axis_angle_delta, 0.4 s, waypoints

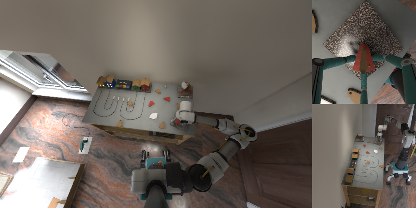R 439 -206 45, 0 1 -100, -98 18 1, 39, tips 0 -27 199, 24 13 199, -21 12 199. Base. Camera 143 -9 965, 46 0 -89, -2 -100 0

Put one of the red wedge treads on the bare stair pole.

position: 0.0 0.0 -1.3; rotation: 0.36 -0.69 -0.63 0.1; gripper: 2.4; thumb: 0.0 1.0 -0.2; index: -1.2 -1.0 -0.4; middle: 0.8 -0.6 -0.2
